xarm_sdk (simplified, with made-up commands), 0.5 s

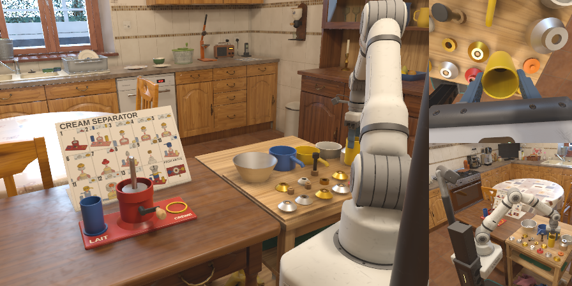R 396 -466 139, -1 0 -100, 18 -98 0, 55. Base. Camera -256 676 582, 75 -57 -33, -61 -79 -3
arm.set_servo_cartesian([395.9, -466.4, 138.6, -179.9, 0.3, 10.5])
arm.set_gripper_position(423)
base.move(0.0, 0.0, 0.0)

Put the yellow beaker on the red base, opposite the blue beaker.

arm.set_servo_cartesian([432.8, -355.9, 186.6, -179.6, 0.1, 22.4])
arm.set_gripper_position(378)
